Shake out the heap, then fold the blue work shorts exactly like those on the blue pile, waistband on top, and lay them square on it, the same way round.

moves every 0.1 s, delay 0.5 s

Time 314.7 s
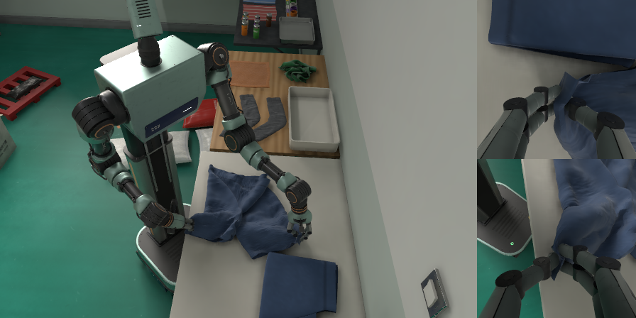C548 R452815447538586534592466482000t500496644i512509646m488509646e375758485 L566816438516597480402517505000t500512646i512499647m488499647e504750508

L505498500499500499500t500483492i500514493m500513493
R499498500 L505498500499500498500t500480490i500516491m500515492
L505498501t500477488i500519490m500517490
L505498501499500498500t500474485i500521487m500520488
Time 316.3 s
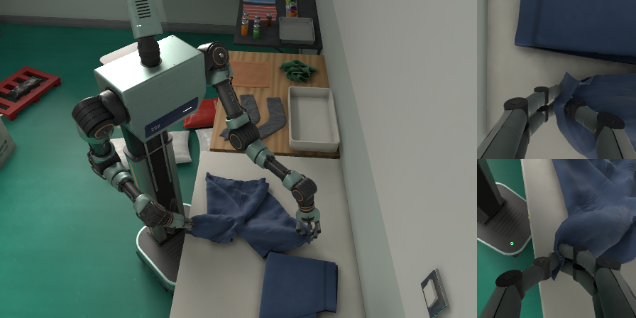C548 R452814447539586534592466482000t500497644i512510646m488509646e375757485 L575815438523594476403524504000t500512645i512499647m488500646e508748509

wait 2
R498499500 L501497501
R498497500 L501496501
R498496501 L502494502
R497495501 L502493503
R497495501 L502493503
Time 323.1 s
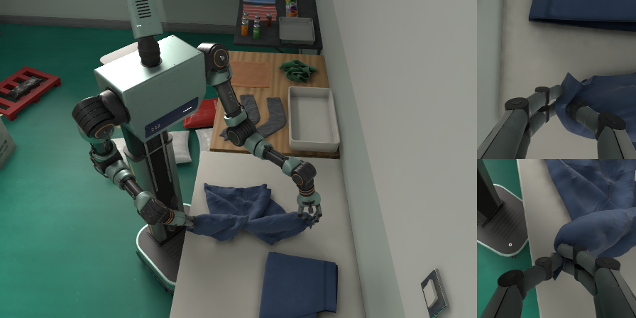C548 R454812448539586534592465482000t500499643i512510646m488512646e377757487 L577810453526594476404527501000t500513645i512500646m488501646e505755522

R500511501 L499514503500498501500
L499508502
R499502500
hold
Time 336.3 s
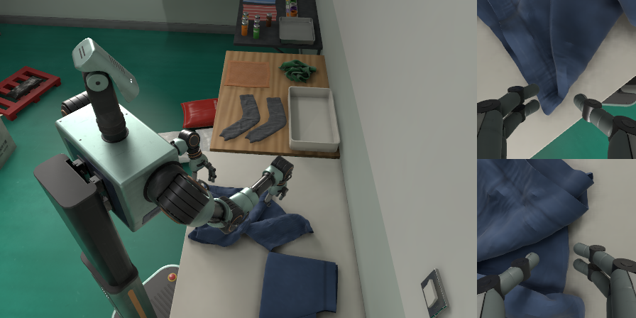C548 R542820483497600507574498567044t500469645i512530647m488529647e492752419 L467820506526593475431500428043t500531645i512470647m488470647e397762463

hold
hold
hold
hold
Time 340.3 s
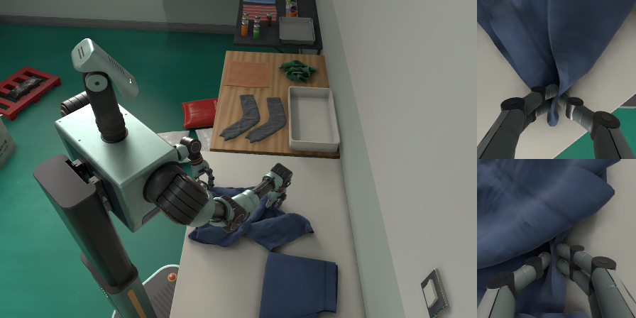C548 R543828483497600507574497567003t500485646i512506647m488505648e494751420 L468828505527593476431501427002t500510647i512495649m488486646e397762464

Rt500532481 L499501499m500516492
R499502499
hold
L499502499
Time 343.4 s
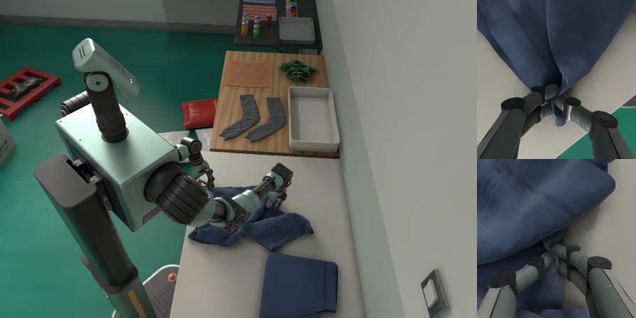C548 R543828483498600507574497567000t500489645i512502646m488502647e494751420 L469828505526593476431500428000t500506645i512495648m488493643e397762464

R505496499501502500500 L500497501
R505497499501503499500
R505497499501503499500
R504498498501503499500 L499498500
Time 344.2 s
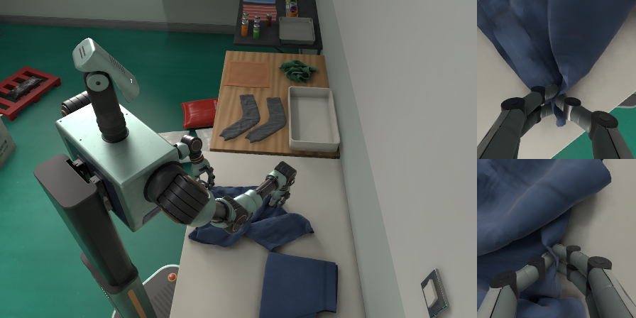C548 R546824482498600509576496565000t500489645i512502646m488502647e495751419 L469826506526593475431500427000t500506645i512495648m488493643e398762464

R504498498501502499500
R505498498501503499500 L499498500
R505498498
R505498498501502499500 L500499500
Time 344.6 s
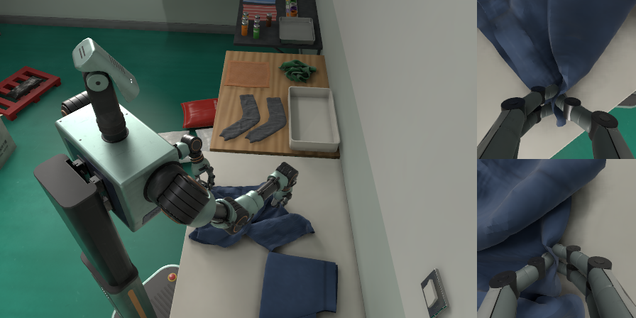C548 R549824482500599510579494561000t500489645i512502646m488502647e496751418 L469825506526593476431500427000t500506645i512495648m488493643e398762464

R505498498501503499500 L500499500
R504498498
R505498498501502500500
R505498498501502499500 L499499500
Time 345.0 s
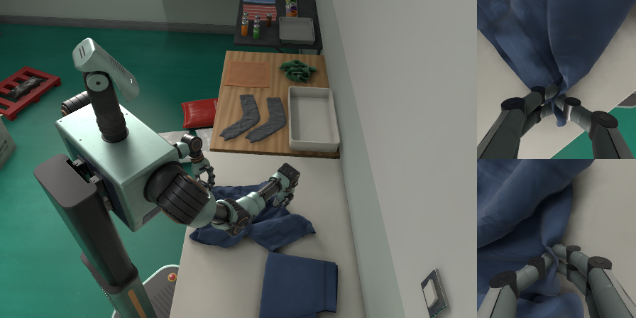C548 R551823481501599512581492558000t500489645i512502646m488502647e497751417 L469825506526593476431500427000t500506645i512495648m488493643e398762464

R505499498501502499500
R504499498501502499500
R505498497501502499500
R505498497501502500500
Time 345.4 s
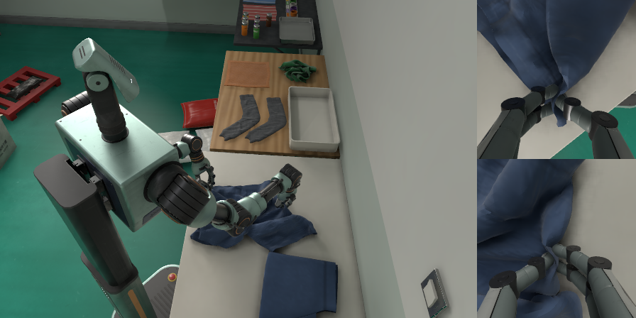C548 R554823481502599513583491556000t500489645i512502646m488502647e498751416 L469825506526593476431500427000t500506645i512495648m488493643e398762464

R505499498501502500500 L500499500
R505499498501502499500
R504499498501502499500
R504498498
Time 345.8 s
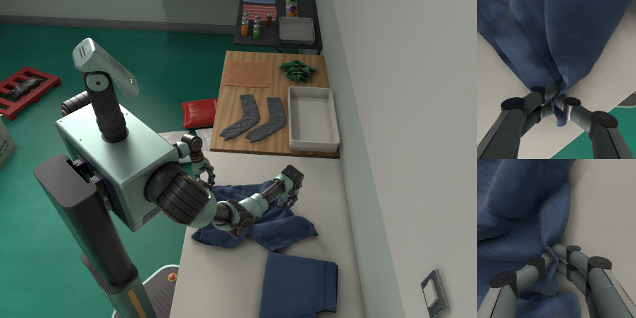C548 R556823480504599514584489553000t500489645i512502646m488502647e499751416 L469825506526593475431500427000t500506645i512495648m488493643e398762464

R505498498501502500500
R505499498501502499500
R505499497501502499500
R505499497
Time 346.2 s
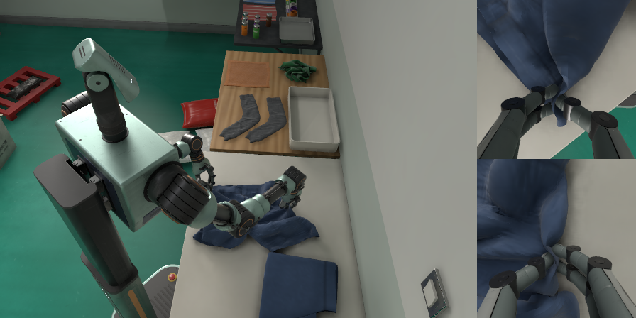C548 R559823479505599516586488550000t500489645i512502646m488502647e500750415 L470825506526593476431500427000t500506645i512495648m488493643e398762465

R505498498501502500500
R503498499
R501499499500500499500
R499499499
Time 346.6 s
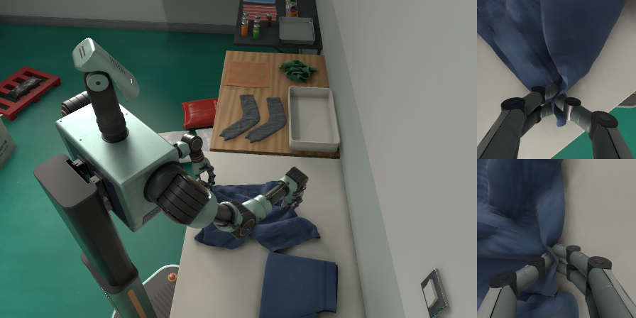C548 R561823479506598517587487548000t500489645i512502646m488502647e501750414 L470825506526593476431500427000t500506645i512495648m488493643e398762465

hold
hold
hold
R501498500
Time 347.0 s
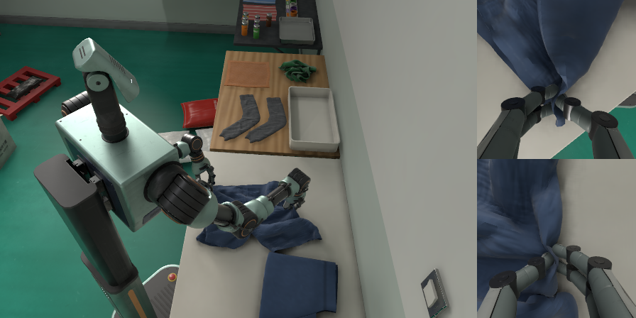C548 R563823478506598518588486545000t500489645i512502646m488502647e503750414 L470825506526593476431500427000t500506645i512495648m488493643e398762464

R504498499
R505497499
R505498498
R505498498
R505497498
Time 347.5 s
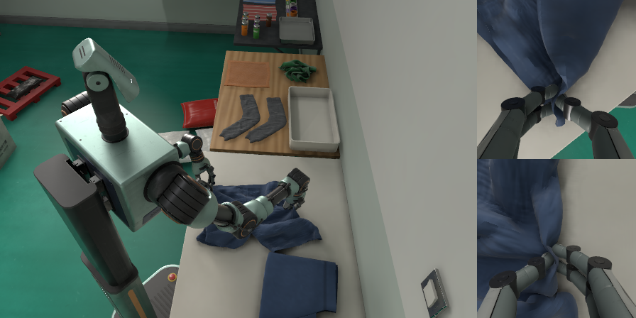C548 R563823478507598517588486546000t500489645i512502646m488502647e502750413 L470825506526593476431500427000t500506645i512495648m488493643e398762464

R505497499
R505498498
R505498498
R505497498
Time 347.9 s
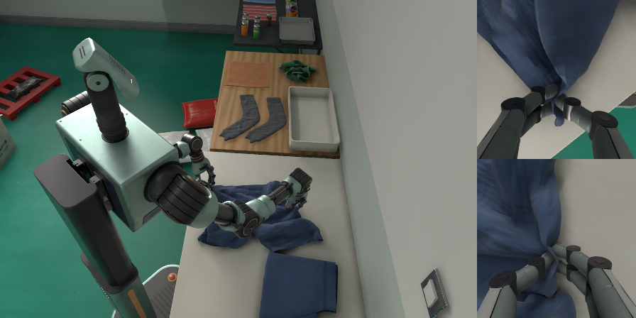C548 R565822478507598517588486546000t500489645i512502646m488502647e504749414 L470825506526593475431500427000t500506645i512495648m488493643e398762464

R505497499
R505497499
R505497499
R505498498
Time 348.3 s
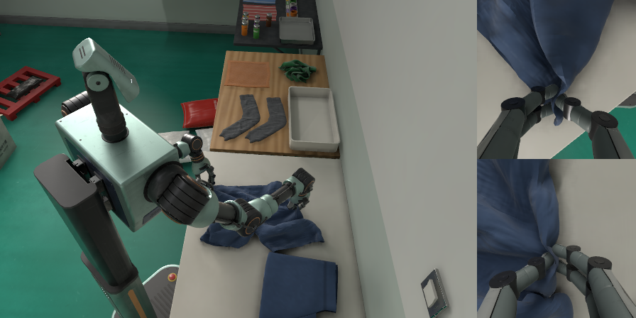C548 R567822477507598517588486546000t500489645i512502646m488502647e506748414 L470825506526593476431500427000t500506645i512495648m488493643e398762464

R505498498
R505497498
hold
R501498499 L498498500
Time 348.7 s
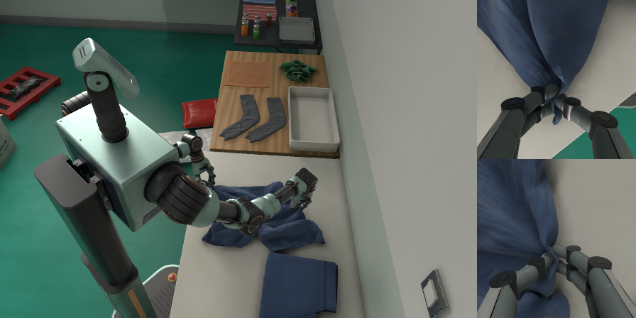C548 R570821477507598517588486546000t500489645i512502646m488502646e508746415 L470825506526593476431500427000t500506645i512495648m488493644e398762464

hold
L498499500
hold
hold
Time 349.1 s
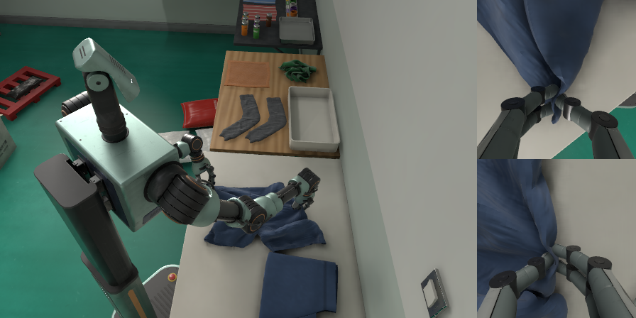C548 R572821477507598517588486546000t500489645i512502646m488502646e510745415 L470825506526593475431500427000t500506645i512495648m488493644e398762464

Rt500529482
Rt500520489i500487492m500487492
Rt500500497i500507498m500507498
Rt500486500i500521500m500521500
Rt500483502i500523501m500524501
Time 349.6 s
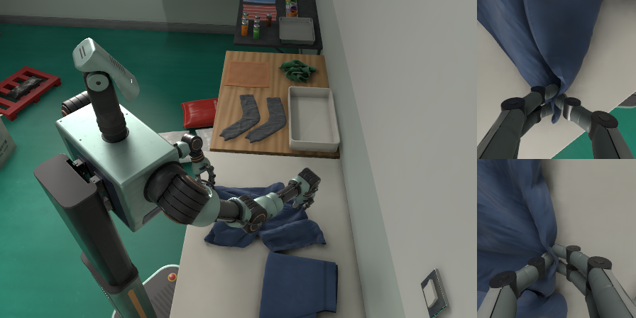C548 R572821477507598517588486546000t500489645i512502646m488502646e510744415 L470825506526593475431500428000t500506645i512495648m488493644e398762464

Rt500483502i500520501m500521501
Rt500493501i500509501m500509501
Rt500499500i500502500m500502500
R498499500500501500500
hold
Rm500499500
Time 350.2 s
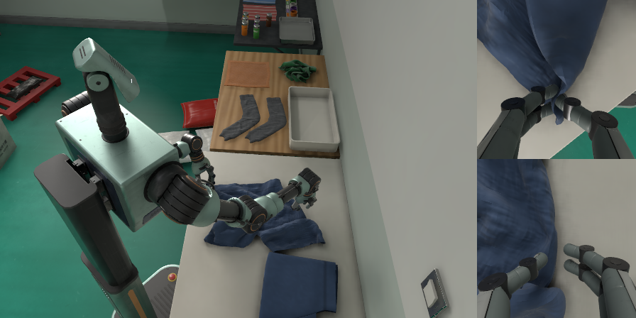C548 R572821477507598517588486546027t500477645i512521646m488521646e510744415 L469825506526593476431500428000t500506645i512495648m488493644e398762464

hold
hold
hold
hold
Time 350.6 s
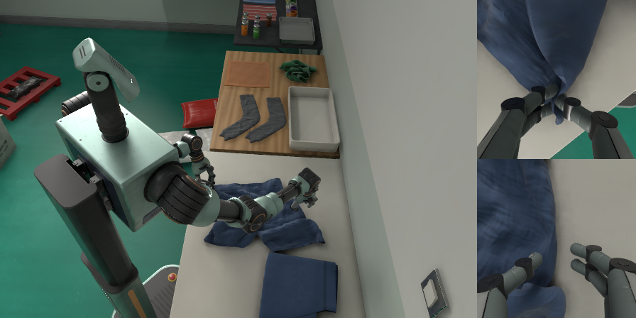C548 R572821477507598517588486545035t500473646i512526646m488526647e510744415 L469825506526593476431500427000t500506645i512495648m488493644e398762464

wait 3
R498488500t500494500i500506500m500506500
R498479500
R498476500t500495500i500505500
R497479501500499500500
R496483504501498500500
R494487507502497500500
R489489515502495500500
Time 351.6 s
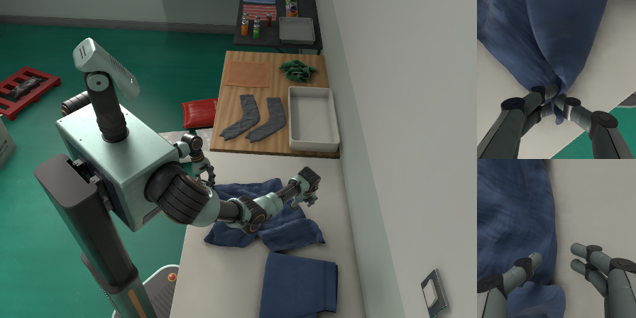C548 R572818477507598517588486545039t500471646i512528646m488527647e509745415 L470825506526593475431500427000t500506645i512495648m488493644e398762464

R485490522502494500500
R482491529503494500500
R480494530503495500500
R479496529502496499500
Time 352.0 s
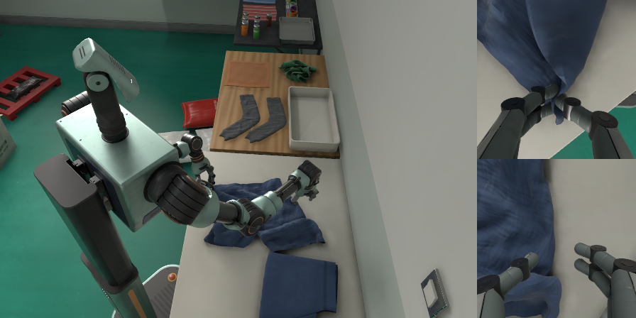C548 R571810478507598518587485547046t500468646i512531646m488531647e508746414 L469825506526593476431500427000t500506645i512495648m488493644e398762464

R481498525502497499500
R483499522501498500500
R484500520
R484502518
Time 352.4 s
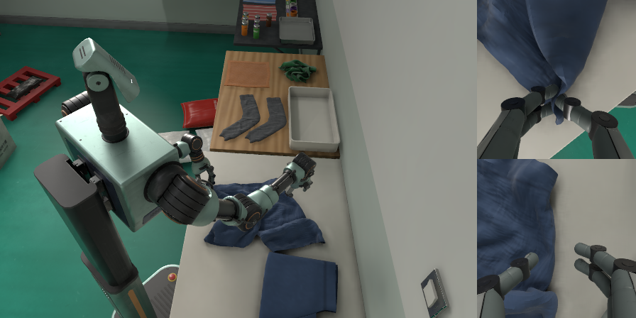C548 R565807489505597522583484553046t500468646i512531646m488531647e506746418 L469825506526593476431500427000t500506645i512495648m488493644e398762464

R485503516
R486503515
R487503513
R491501507
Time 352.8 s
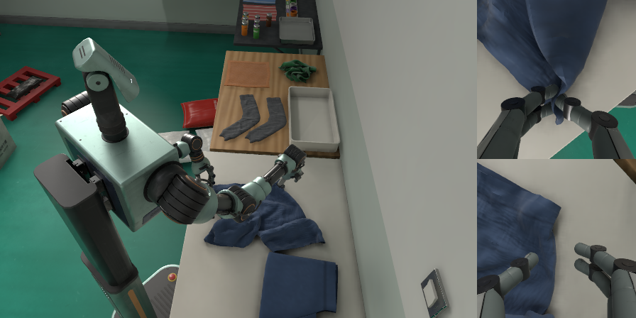C548 R557806500505597524581482556046t500468646i512531646m488531647e502744425 L469825506526593476431500427000t500506645i512495648m488493644e398762464

hold
R499499499
hold
B501501500
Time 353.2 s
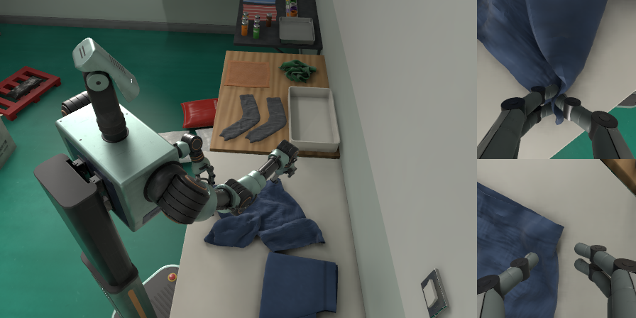C548 R551808507504597524581482556046t500468646i512531646m488531647e499742430 L469825506526593476431500427000t500506645i512495648m488493644e398762464

B508505500
B521513500
B532520500
B535522500
B530519500
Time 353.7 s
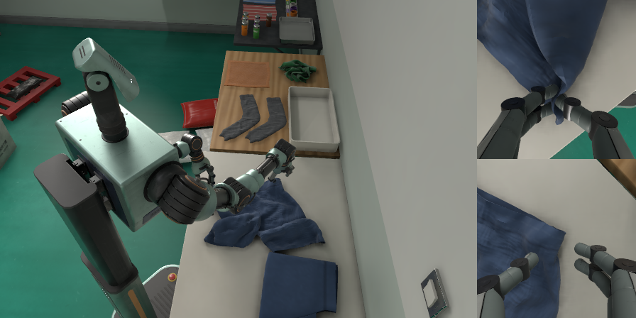C548 R549809508505597524581482556046t500468646i512531646m488531647e498741431 L469825506526593475431500427000t500506645i512495648m488493644e398762464

B516510500
hold
hold
hold
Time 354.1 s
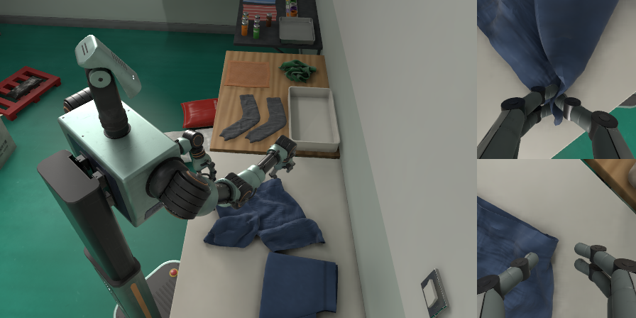C548 R551808515505597525581482556046t500468646i512531646m488531647e500741440 L471824514526593476431501427000t500506645i512495648m488493644e400762473

hold
hold
hold
hold
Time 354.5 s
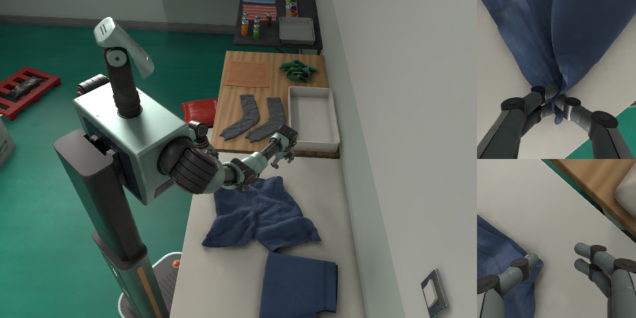C548 R553809528504597523581483556046t500468646i512531646m488531647e501742450 L473825527526593475431500428000t500506645i512495648m488493644e401762483

hold
hold
hold
hold
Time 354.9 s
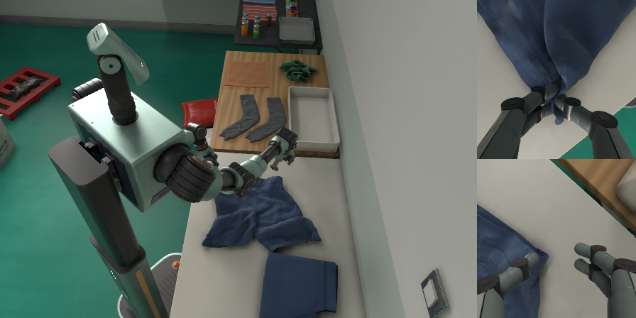C548 R553809525505597525581482556046t500468646i512531646m488531647e502741449 L473825524526593476431500427000t500506645i512495648m488493644e402762482

R500500499500502500500t500502500i500499500m500498500
R500499496500504501500t500505500i500490500m500495500
R499499494500505501500t500505500
R499499493500505501500t500505500i500495500m500495500
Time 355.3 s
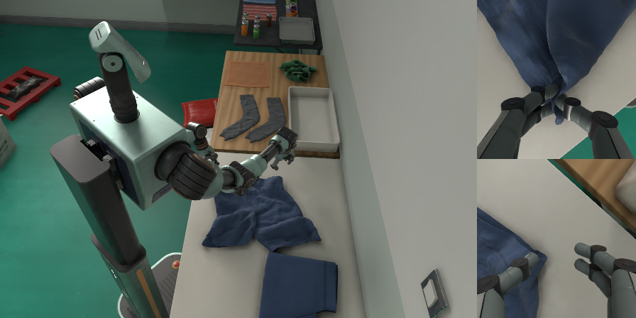C548 R553808526505597524581482556046t500468646i512531646m488531647e501742449 L473824524526593476431500428000t500506645i512495648m488493644e402762482

R499500494500505501500t500505500i500496500m500495500
R500500495500505501500t500505500m500495500
R500501495500506501500t500507498i500494499m500494499
R500501494500506501500t500502500i500499500m500497500
